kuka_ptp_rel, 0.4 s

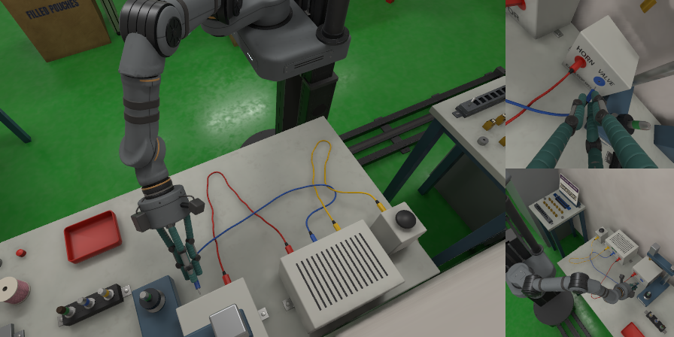R joints -14 -32 62 86 -68 -35 144, 507 567 77, 2 74 -67, 2 67 74, 14. Torso joints 823. Base. Camera 425 791 815, -18 -49 -86, -92 40 -4

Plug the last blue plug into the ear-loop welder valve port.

PTP_REL {A1 -2.25, A2 2.65, A3 0.65, A4 -2.61, A5 -4.76, A6 -0.59, A7 4.29}
GRIP(0.4)
